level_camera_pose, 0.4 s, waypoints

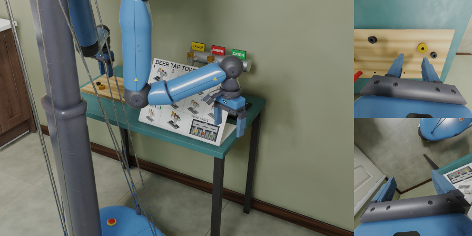R 176 733 1197, 2 100 0, -64 1 76, 94. L -374 863 1949, 1 100 0, -77 1 63, 48. Base. Camera 969, 0 50 86, 100 1 0
R544683549502600500436501576094 L406716737501600500423501563048 B500500500

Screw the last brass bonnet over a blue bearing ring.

L398725739500600500413500549048
